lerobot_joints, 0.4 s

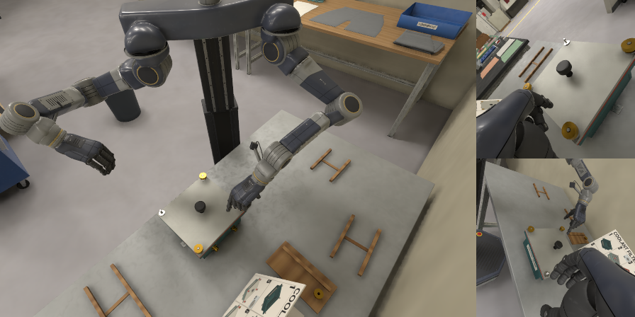R joints 107 70 -69 95 110 -109 -80, 267 -436 322, 0 -1 -100, 26 97 -1, 40, tips 15 19 124, 21 74 126, 4 74 125, -13 75 122, -28 76 109. L joints 35 58 -97 94 70 -51 -21, 418 -11 152, 0 0 -100, -21 98 0, 71, tips 15 11 123, 16 -106 124, 6 -44 80, -10 -41 66, -21 -39 60. Torso joints 755. Base. Camera 855 -88 916, -64 10 -76, 22 97 -5
{"right_j1.pos": 106.8, "right_j2.pos": 70.1, "right_j3.pos": -69.3, "right_j4.pos": 94.8, "right_j5.pos": 109.5, "right_j6.pos": -109.2, "right_j7.pos": -80.3, "right_grip.pos": 41, "right_thumb_x.pos": 15.0, "right_thumb_y.pos": 19.2, "right_thumb_z.pos": 124.4, "right_index_x.pos": 21.3, "right_index_y.pos": 74.2, "right_index_z.pos": 125.6, "right_middle_x.pos": 4.3, "right_middle_y.pos": 73.6, "right_middle_z.pos": 125.4, "right_ring_x.pos": -13.0, "right_ring_y.pos": 74.7, "right_ring_z.pos": 122.0, "right_little_x.pos": -27.6, "right_little_y.pos": 76.1, "right_little_z.pos": 109.3, "left_j1.pos": 35.5, "left_j2.pos": 58.5, "left_j3.pos": -97.1, "left_j4.pos": 93.8, "left_j5.pos": 70.4, "left_j6.pos": -50.7, "left_j7.pos": -21.0, "left_grip.pos": 74, "left_thumb_x.pos": 14.9, "left_thumb_y.pos": 11.0, "left_thumb_z.pos": 123.3, "left_index_x.pos": 15.9, "left_index_y.pos": -105.9, "left_index_z.pos": 123.7, "left_middle_x.pos": 5.8, "left_middle_y.pos": -44.3, "left_middle_z.pos": 79.5, "left_ring_x.pos": -9.9, "left_ring_y.pos": -40.5, "left_ring_z.pos": 65.7, "left_little_x.pos": -21.1, "left_little_y.pos": -38.7, "left_little_z.pos": 59.8, "t1.pos": 754.5, "forward.pos": 0.0, "left.pos": 0.0, "turn_left.pos": 0.0}

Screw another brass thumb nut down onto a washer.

{"right_j1.pos": 106.8, "right_j2.pos": 70.1, "right_j3.pos": -69.3, "right_j4.pos": 94.8, "right_j5.pos": 109.6, "right_j6.pos": -109.2, "right_j7.pos": -80.3, "right_grip.pos": 41, "right_thumb_x.pos": 15.2, "right_thumb_y.pos": 19.0, "right_thumb_z.pos": 124.4, "right_index_x.pos": 21.3, "right_index_y.pos": 73.7, "right_index_z.pos": 125.6, "right_middle_x.pos": 4.3, "right_middle_y.pos": 73.5, "right_middle_z.pos": 125.3, "right_ring_x.pos": -13.0, "right_ring_y.pos": 74.7, "right_ring_z.pos": 122.0, "right_little_x.pos": -28.0, "right_little_y.pos": 76.6, "right_little_z.pos": 109.3, "left_j1.pos": 35.7, "left_j2.pos": 58.2, "left_j3.pos": -97.2, "left_j4.pos": 94.2, "left_j5.pos": 69.2, "left_j6.pos": -50.7, "left_j7.pos": -19.4, "left_grip.pos": 67, "left_thumb_x.pos": 14.9, "left_thumb_y.pos": 4.9, "left_thumb_z.pos": 124.1, "left_index_x.pos": 15.0, "left_index_y.pos": -96.6, "left_index_z.pos": 125.1, "left_middle_x.pos": 6.2, "left_middle_y.pos": -43.5, "left_middle_z.pos": 74.8, "left_ring_x.pos": -9.9, "left_ring_y.pos": -40.5, "left_ring_z.pos": 65.1, "left_little_x.pos": -20.8, "left_little_y.pos": -38.7, "left_little_z.pos": 59.8, "t1.pos": 754.5, "forward.pos": -0.2, "left.pos": -0.2, "turn_left.pos": 0.0}
